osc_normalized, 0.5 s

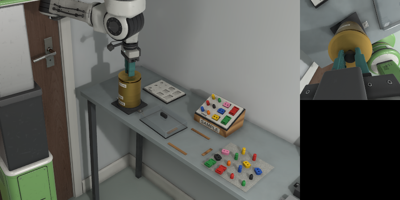R 501 225 179, 0 0 -100, -16 -99 0, 25. Base. Camera -380 -1149 1076, 50 68 -54, 82 -57 4

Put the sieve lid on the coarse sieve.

[-0.002, -0.002, -0.045, 0.000, 0.000, 0.000, 0.99, 0.000, 0.000, 0.000]
